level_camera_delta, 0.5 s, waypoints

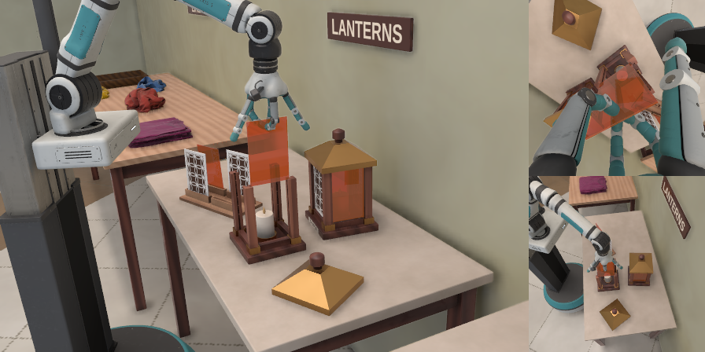R -19 368 1295, -4 100 8, -36 -9 93, 1, tips 0 -8 132, 100 -32 140, 6 7 134, -5 7 133, -95 -31 143. Base. Camera 730, -3 36 93, 100 7 0

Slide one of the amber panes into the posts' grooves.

R496614499501500498499t500511492i501500500m491489487r511485482l496499497
